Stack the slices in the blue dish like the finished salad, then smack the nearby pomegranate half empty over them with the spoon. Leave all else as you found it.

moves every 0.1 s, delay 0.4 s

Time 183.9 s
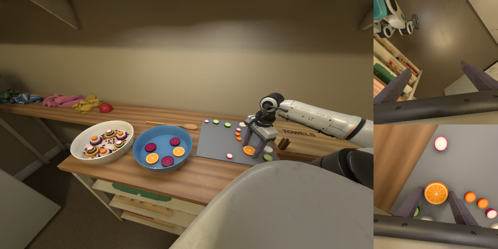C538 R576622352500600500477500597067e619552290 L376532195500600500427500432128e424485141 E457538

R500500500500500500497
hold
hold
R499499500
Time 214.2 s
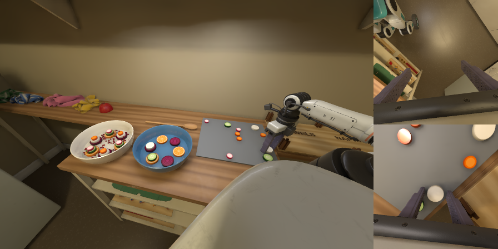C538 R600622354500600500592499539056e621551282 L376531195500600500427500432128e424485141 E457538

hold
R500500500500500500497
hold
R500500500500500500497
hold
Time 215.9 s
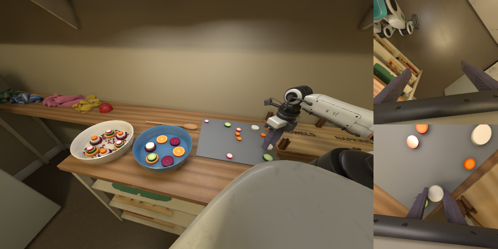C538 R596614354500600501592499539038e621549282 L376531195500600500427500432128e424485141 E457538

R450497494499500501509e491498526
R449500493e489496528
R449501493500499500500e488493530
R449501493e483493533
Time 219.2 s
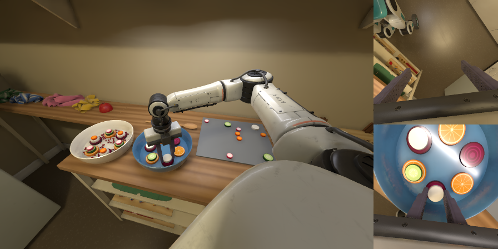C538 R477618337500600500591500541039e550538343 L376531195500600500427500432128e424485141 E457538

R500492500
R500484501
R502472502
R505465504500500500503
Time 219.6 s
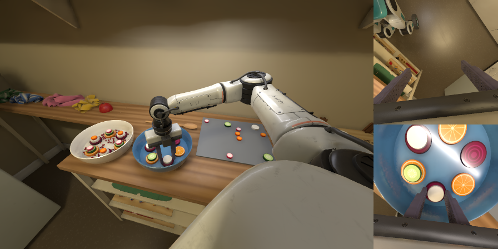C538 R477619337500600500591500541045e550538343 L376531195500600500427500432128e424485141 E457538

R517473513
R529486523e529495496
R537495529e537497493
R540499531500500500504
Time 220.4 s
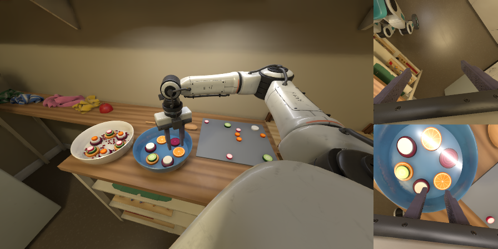C538 R488605346500600500591500541045e563534341 L376532195500600500427500432128e424485141 E457538

R541501532
R541501532
R541501532
R541500532501500499500
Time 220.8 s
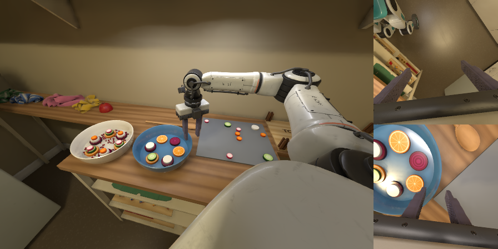C538 R507604360500600500591500541050e578536336 L376531195500600500427500432128e424485141 E457538

R541500532
R541500532501500500503e505498496
R541501532
R540500532501500500504
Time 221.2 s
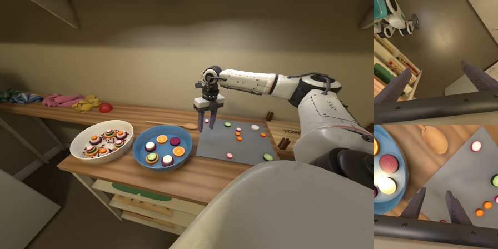C538 R525604374499600499591501541052e587538332 L376531195500600500427500432128e424485141 E457538

R540501532
R539500531
R531500525
R521500517
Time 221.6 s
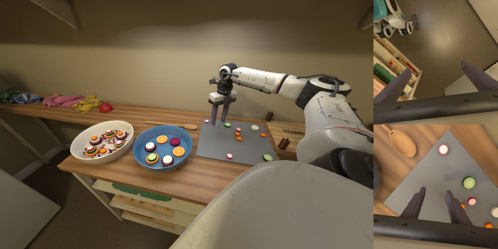C538 R543605389499600500591501541055e590538330 L376531195500600500427500432128e424485141 E457538

R510500509
R503500503
hold
R500500500500500499500
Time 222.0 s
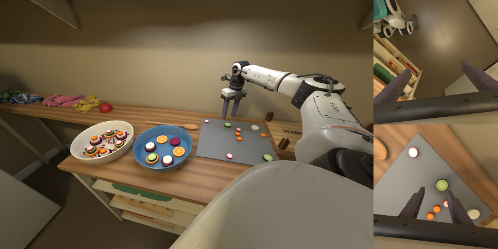C538 R560605401499600500591501541056e587538331 L376531195500600500427500432128e424485141 E457538

hold
R499502500
R499511500
R500522500
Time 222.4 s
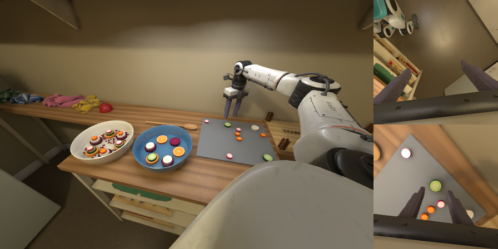C538 R563605404499600500591500541056e586538332 L376531195500600500427500432128e424485141 E457538

R500530500
R500533500
R499527500
R499517501
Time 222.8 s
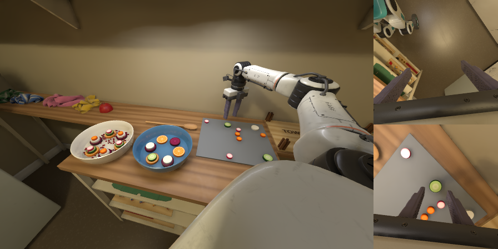C538 R563607404500600500591500541056e586539332 L376531195500600500427500432128e424485141 E457538

R500508501
R501502500
hold
R500499500500500500497
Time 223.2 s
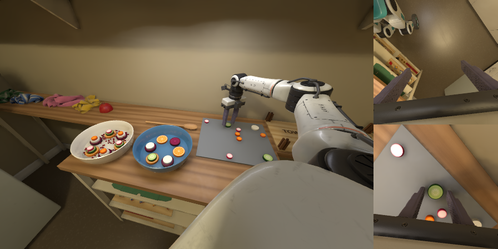C538 R563620404500600500591500541056e585542333 L376531195500600500427500432128e424485141 E457538

hold
hold
R500500500500500500497
hold
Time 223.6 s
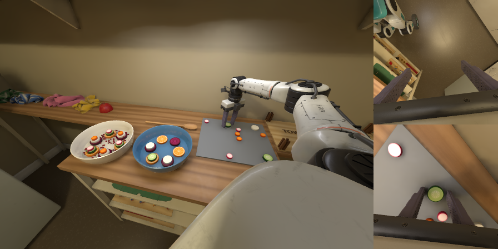C538 R563622404500600500591500541056e585542333 L376531195500600500427500432128e424485141 E457538

R500500500500500500497
hold
R500500500500500500497
hold
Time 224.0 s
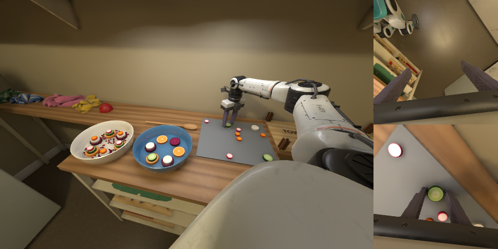C538 R563622404500600500591500541050e585542333 L376531195500600500427500432128e424485141 E457538

R500500500500500500497
hold
R500500500500500500497
hold
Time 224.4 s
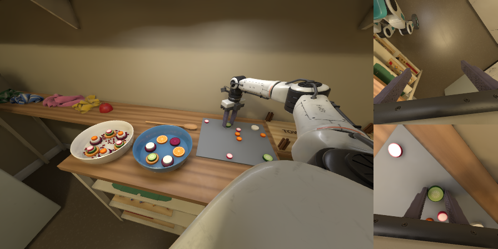C538 R563622404500600500591500541044e585542333 L376531195500600500427500432128e424485141 E457538

hold
R500499500
R500493499
R497485498
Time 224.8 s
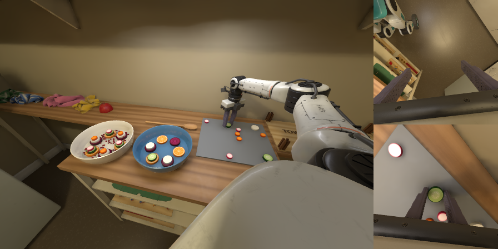C538 R563622404500600500591500541040e585542333 L376531195500600500427500432128e424485141 E457538

R488477492
R479472485
R472471480
R466474476
R462483473e501494498
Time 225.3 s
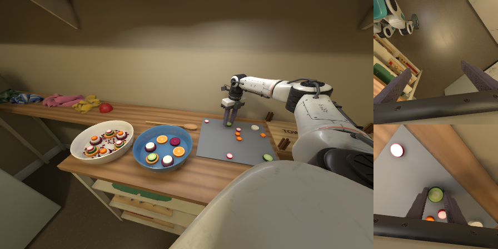C538 R562619403500600500591500541039e585541333 L376531195500600500427500432128e424485141 E457538

R460492471
R458498470
R458501470499499500500
R458501470
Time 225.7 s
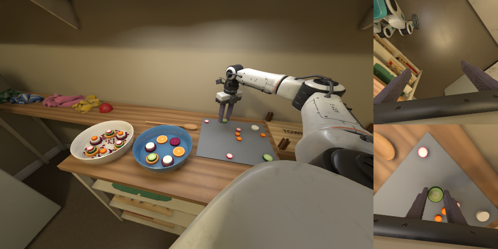C538 R550607395500600501591499541039e589539330 L376531195500600500427500432128e424485141 E457538

R458501469
R458501469e484495508
R458501470e480493510
R458500470
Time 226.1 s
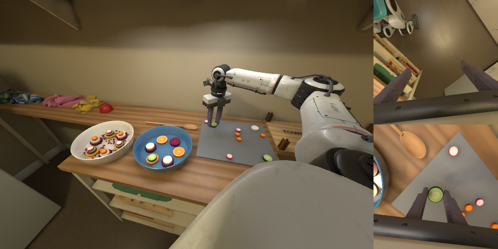C538 R532605382501600501591499542039e587539331 L376532195500600500427500432128e424485141 E457538

R458501470
R458501470
R459501471
R467501476
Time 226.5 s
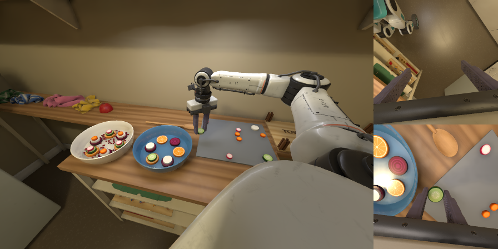C538 R513605368501600500591499542039e580536335 L376531195500600500427500432128e424485141 E457538

R478501483
R489500492
hold
hold
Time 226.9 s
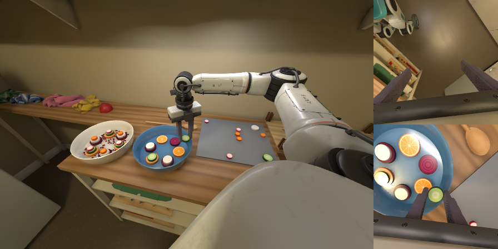C538 R495606355501600500591499542039e568535340 L376531195500600500427500432128e424485141 E457538

R500500500500499501500 L500500499
hold
hold
R501509501 L500500501
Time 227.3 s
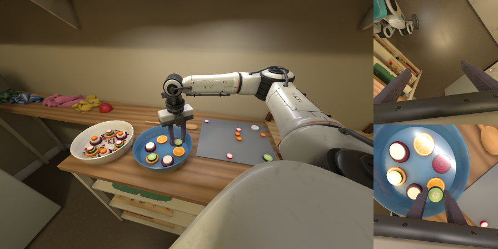C538 R488606351501600500591499542039e562535342 L376531195500600500427500432128e424485141 E457538

R501519501
R501526501e496506501
R500527501e496505501
R500521500
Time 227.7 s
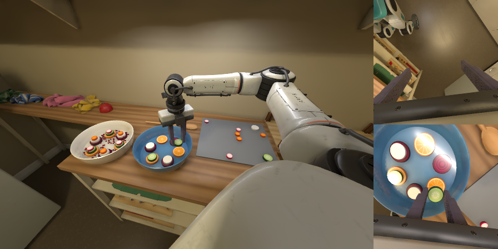C538 R488606351500600500590500543039e563535341 L376531195500600500427500432128e424485141 E457538

R500513500500500500506
R501506500
hold
R500500500
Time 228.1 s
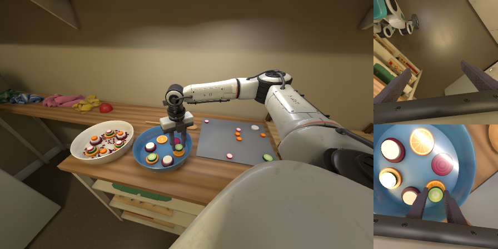C538 R489616351500600500590500543039e562538342 L376531195500600500427500432128e424485141 E457538

R500498500
R500492500
R500483500
R502472501
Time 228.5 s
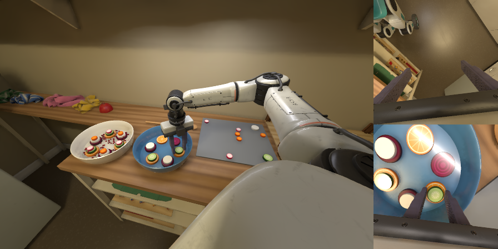C538 R489620351500600500590500543045e562539342 L376531195500600500427500432128e424485141 E457538

R507465503
R521473508
R535486514500499500503
R544495518
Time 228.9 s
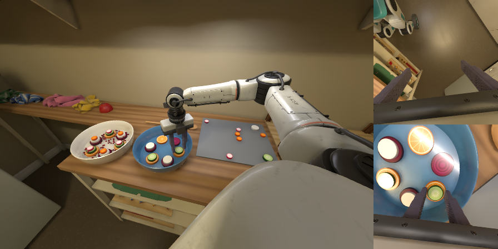C538 R489616351500600500590500543045e563538342 L376531195500600500427500432128e424485141 E457538

R548499519500499499500
R549500520500499499500
R548501520500499499505 L500500499
R548501520500499500500
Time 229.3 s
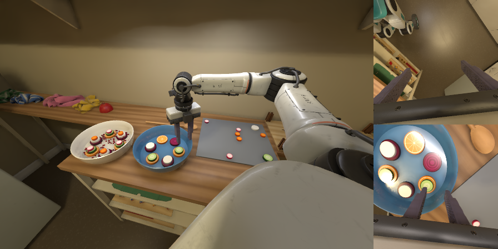C538 R498605355500600500590500543045e572535339 L376531195500600500427500432128e424485141 E457538

R549501519500499500500 L500500501
R550500519500499499500 L500500501
R549500520500499499500
R549500520501499500500
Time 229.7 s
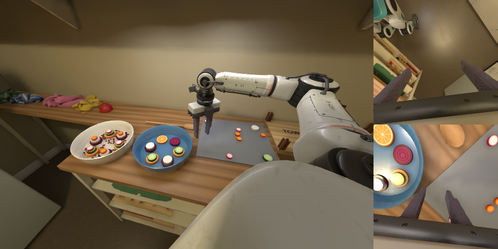C538 R519604363500600500589500545050e587538332 L376531195500600500427500432128e424485141 E457538

R549500520501499500503
R548500520500498499500
R548501519
R549501519e507504493
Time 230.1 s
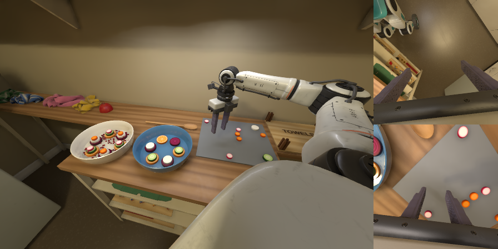C538 R541605372500600499589500546050e598540323 L376531195500600500427500432128e424485141 E457538

R549500520501499500500e504504494
R548499520e500501498
R549500520500499499503e498499502
R549501519500498499500
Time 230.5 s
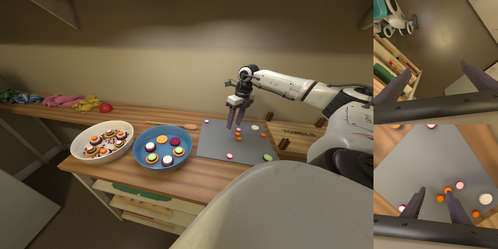C538 R563605381500600499588500548053e604541318 L376531195500600500427500432128e424485141 E457538

R546501519
R537500516501499499500
R526500511
R513500506
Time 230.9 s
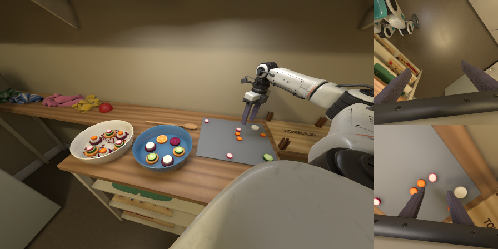C538 R585604389500600499587501549056e604541317 L376531195500600500427500432128e424485141 E457538

hold
R500500501
hold
R500502500
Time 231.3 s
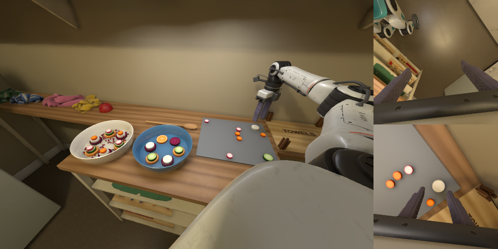C538 R602604396500600500586501551056e601540321 L376531195500600500427500432128e424485141 E457538

R500512500
R500523501
R500530501
R500533501
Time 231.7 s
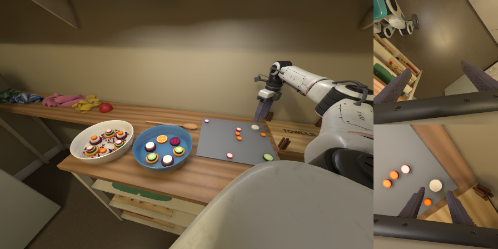C538 R603604396500600500586500551056e600540321 L376531195500600500427500432128e424485141 E457538

R500527500
R500518500
R500508500
R500502500
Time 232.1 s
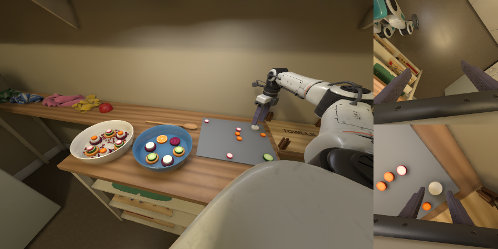C538 R603613397501600500586500551056e600541322 L376531195500600500427500432128e424485141 E457538

hold
R500500500500500500497
R500500500500500500496
hold
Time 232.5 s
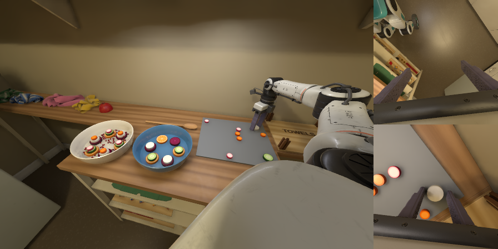C538 R603622397501600500586500551056e599542323 L376531195500600500427500432128e424485141 E457538

hold
R500500500500500500497
hold
R500500500500500500497
hold
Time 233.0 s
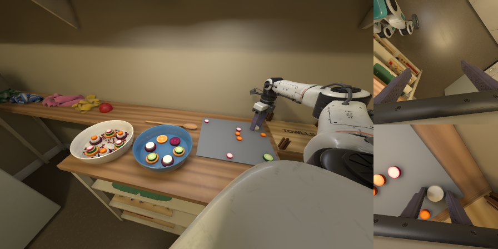C538 R603622397500600500586500551052e599542323 L376531195500600500427500432128e424485141 E457538

R500500500500500500497
hold
R500500500500500500497
hold
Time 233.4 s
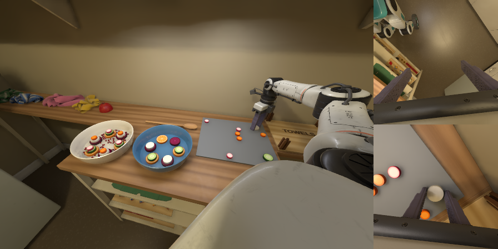C538 R603622397500600500586500551046e599542323 L376531195500600500427500432128e424485141 E457538

R500498500
R499493500500500500497
R496486499
R487478497500499500496
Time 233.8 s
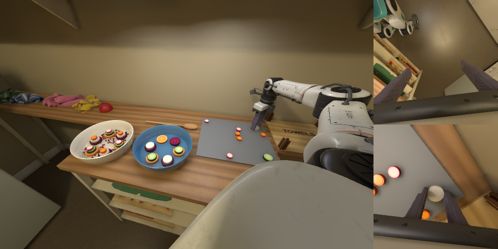C538 R603622397500600500586500551041e599542323 L376531195500600500427500432128e424485141 E457538

R476472495500499500509
R467471492500500500497
R461474490500500500496
R457483489500500500509
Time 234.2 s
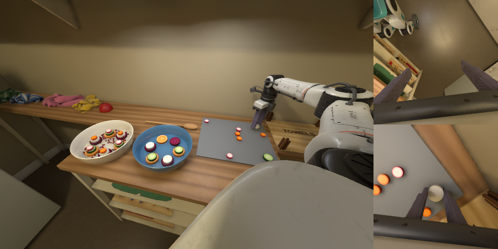C538 R601617396500600500586500551039e600541322 L376531195500600500427500432128e424485141 E457538

R453491488
R451497488
R450500488
R450501488499500501500
